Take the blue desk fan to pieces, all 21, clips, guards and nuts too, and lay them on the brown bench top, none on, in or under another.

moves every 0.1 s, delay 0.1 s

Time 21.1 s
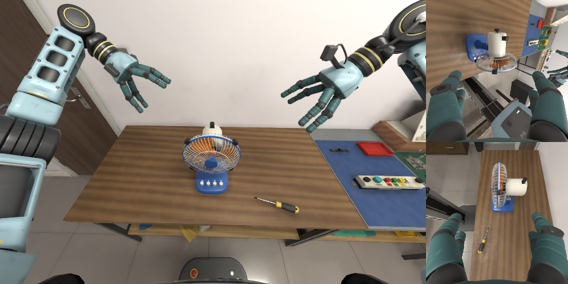C547 R558556330440580501502500600112t519434631i519566631m481566631r481434631e615552268 L451558353565574484575434498111t519566631i519434631m481434631r481566631e407550292 E500547

hold
hold
hold
hold
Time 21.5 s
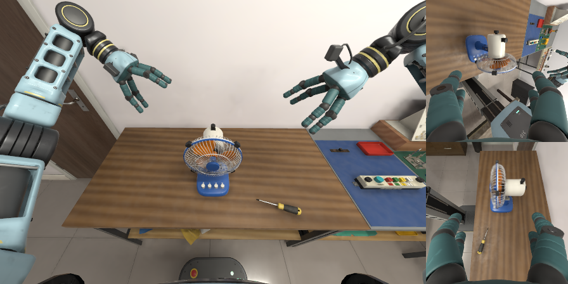C547 R558556329439579502502499600112t519434631i519566631m481566631r481434631e615552268 L451557352564575485576435498111t519566631i519434631m481434631r481566631e405550293 E500547

R494501505499500500500
hold
R499499498
hold
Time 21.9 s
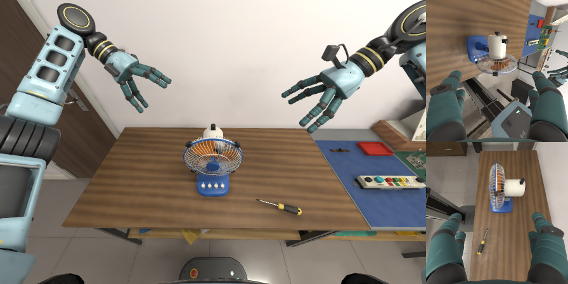C547 R558556330439579501502501600112t519434631i519566631m481566631r481434631e615552267 L451558353565575484575434498111t519566631i519434631m481434631r481566631e407550292 E500547

hold
hold
hold
hold
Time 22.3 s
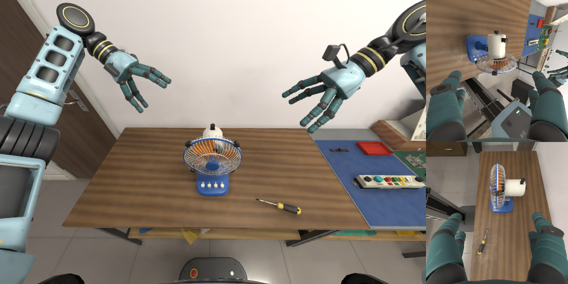C547 R558556330439579501502500600112t519434631i519566631m481566631r481434631e615552268 L451557353565575485575434498111t519566631i519434631m481434631r481566631e406550293 E500547

R482518499t500502500i500498500m500498500r500502500 L516520498t500498500i500502500m500502500r500498500
R466537498t500512500i500488500m500488500r500512500 L534539495t500496501i500507502m500507502r500493502
R453553498 L547555494t500483504i500526505m500526505r500474505
R449557499t500511500i500489500m500489500r500511500 L551559495t500494502i500509503m500509503r500491503
